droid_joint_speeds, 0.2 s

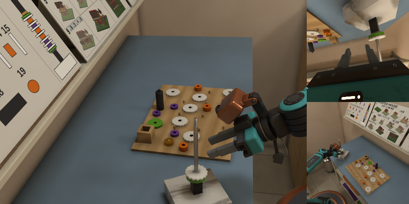R joints -44 -26 135 -68 39 85, 483 230 955, 88 4 -48, -4 100 0, 45. Camera 423 1002 1564, 22 -83 -52, -97 -22 -7

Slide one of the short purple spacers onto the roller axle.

[0.71, -0.06, -0.02, 0.76, -0.45, -0.99, 0.65]
